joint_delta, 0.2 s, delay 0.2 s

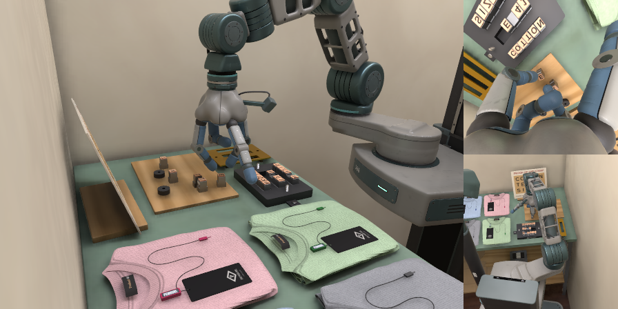R joints 58 -83 29 85 0 66 8, 541 43 66, 0 0 -100, 96 29 0, 21, tips 0 -20 158, 126 0 136, 0 20 157, 23 0 98. Torso joints 542. Base. Camera 650 702 353, -18 -91 -37, -98 19 2

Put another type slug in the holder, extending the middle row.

R494506501512500487657499t500500500i500500500m500500500r500500500 B500500500
